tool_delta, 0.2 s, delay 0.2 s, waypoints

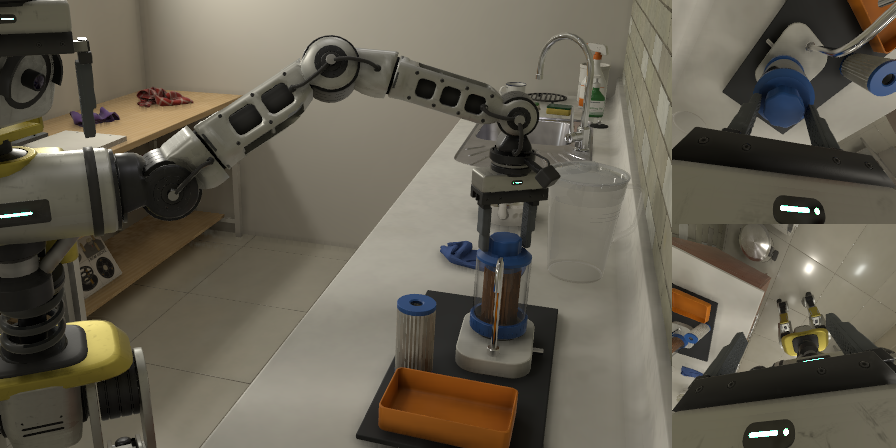R -306 170 699, 0 100 0, -93 0 -36, 110. L 273 448 1089, 0 100 0, -98 0 -21, 61. Base. Camera 647, 0 36 93, 100 0 0

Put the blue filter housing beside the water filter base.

R500500500 L499501501500500555500 B500500499
